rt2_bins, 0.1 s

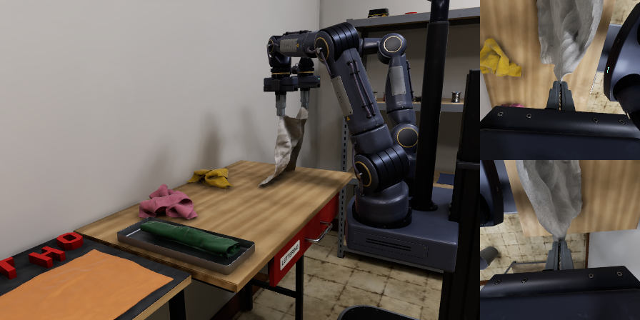R 440 -215 1081, 0 0 -100, 100 2 0, 2. L 435 21 1081, 0 0 -100, -100 -2 0, 2. Base. Camera -107 1166 1219, 52 -82 -24, -85 -53 -3

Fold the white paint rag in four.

0 128 128 136 128 128 128 248 128 128 135 128 128 128 248 128 128 128
